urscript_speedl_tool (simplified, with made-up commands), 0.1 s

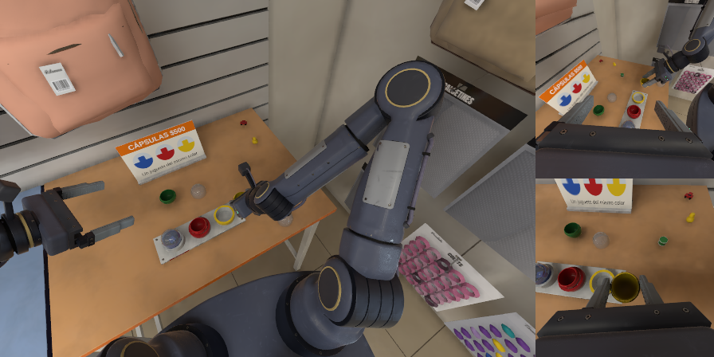R -81 624 371, -43 76 49, 75 0 66, 52. L -327 436 245, 56 50 66, 74 6 -67, 110. Base. Camera 718, 0 82 58, 100 0 0

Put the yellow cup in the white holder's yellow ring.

right: speedl(in_tool([0.034, -0.156, 0.097, 0.27, -0.02, -0.31]), a=5)
right: rq_move(142)
left: speedl(in_tool([0.000, 0.000, 0.000, 0.00, 0.00, 0.00]), a=5)
left: rq_move(0)
set_base([0.000, 0.000, 0.00])
